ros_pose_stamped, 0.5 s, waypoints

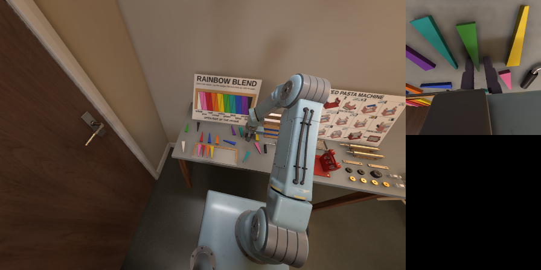R 582 31 15, -1 0 -100, 6 -100 0, 17. Camera 12 201 724, 58 13 -80, 22 -98 0
pose: {position: {x: 0.5818, y: 0.0312, z: 0.0147}, orientation: {x: -1.000, y: -0.031, z: 0.003, w: 0.000}}
gripper: {position: 0.0173}

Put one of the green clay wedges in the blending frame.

pose: {position: {x: 0.5817, y: 0.0310, z: 0.0146}, orientation: {x: -1.000, y: -0.031, z: -0.001, w: 0.001}}
gripper: {position: 0.0003}
